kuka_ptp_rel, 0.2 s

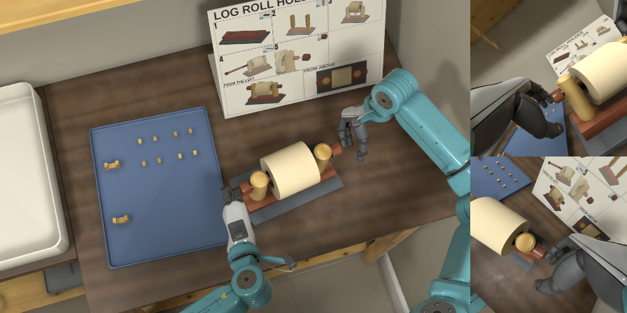R joints 49 57 -35 85 73 -94 25, 451 -385 138, -54 23 -81, 83 -4 -56, 47, tips 15 16 125, 22 78 126, 4 77 126. L joints 42 5 -80 101 -27 -78 84, 459 -100 107, 48 -23 -85, -86 5 -50, 46, tips 16 -16 124, 22 -77 126, 4 -77 125. Torso joints 350. Base. Camera 163 67 1370, 30 -16 -94, -46 -89 0

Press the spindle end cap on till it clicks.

R: PTP_REL {A1 3.89, A2 -0.83, A3 -0.04, A4 -3.86, A5 -0.05, A6 -2.67, A7 -2.51}
R: GRIP(47.5)
L: PTP_REL {A1 0.57, A2 2.19, A3 0.24, A4 6.04, A5 1.33, A6 -3.54, A7 -1.83}
L: GRIP(46.6)
L: SET_index({index_x -1.0, index_y -0.4, index_z 0.0})
